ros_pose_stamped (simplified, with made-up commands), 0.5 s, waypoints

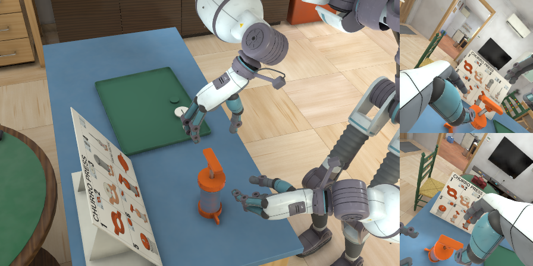R 669 -88 316, 0 -1 -100, 93 -36 0, 79, tips 21 8 153, 34 108 154, 9 108 154. L 652 34 202, 12 -95 -30, -99 -13 0, 26, tips 21 -26 153, 22 -90 155, 9 -55 93. Base. Camera 1215 551 1065, -46 -58 -67, -80 60 3
right_pose: {position: {x: 0.6688, y: -0.0881, z: 0.3158}, orientation: {x: 0.825, y: 0.566, z: -0.003, w: 0.002}}
right_gripper: {position: 0.0794}
right_thumb: {thumb_x: 0.0211, thumb_y: 0.0079, thumb_z: 0.1528}
right_index: {index_x: 0.0338, index_y: 0.1075, index_z: 0.1544}
right_middle: {middle_x: 0.0089, middle_y: 0.1078, middle_z: 0.1543}
left_pose: {position: {x: 0.6520, y: 0.0336, z: 0.2019}, orientation: {x: 0.607, y: -0.530, z: 0.444, w: 0.391}}
left_gripper: {position: 0.0265}
left_thumb: {thumb_x: 0.0213, thumb_y: -0.0256, thumb_z: 0.1532}
left_index: {index_x: 0.0222, index_y: -0.0904, index_z: 0.1550}
left_middle: {middle_x: 0.0088, middle_y: -0.0545, middle_z: 0.0931}
base: {forward: 0.0000, left: 0.0000, turn_left: 0.000}

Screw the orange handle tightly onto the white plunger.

finished: true
